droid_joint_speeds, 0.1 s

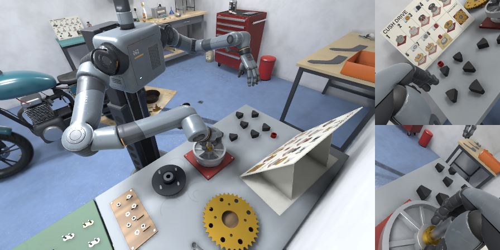R joints 26 59 -38 116 83 -59 -31, 499 -135 92, -1 4 -100, 26 96 4, 33, tips 17 22 123, 26 72 125, 6 71 125, -13 41 66. L joints 3 61 4 117 77 -73 -17, 519 345 185, 0 0 -100, -76 65 0, 96, tips 17 13 122, 29 -106 123, 6 -107 125, -18 -107 121. Torso joints 733. Base. Camera 689 -622 668, -39 65 -66, 88 47 -6

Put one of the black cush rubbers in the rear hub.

[0.07, 0.10, 0.12, 0.14, 0.11, -0.11, 0.12, 0.66, 0.000, 0.000, 0.000, 0.000, 0.000, 0.000, 0.000, 0.000, 0.000, 0.000, 0.000, 0.000, -0.01, 0.00, 0.01, 0.00, 0.00, 0.00, 0.00, 0.00, 0.000, 0.000, 0.000, 0.000, 0.000, 0.000, 0.000, 0.000, 0.000, 0.000, 0.000, 0.000, 0.000, 0.000, 0.000, 0.00]
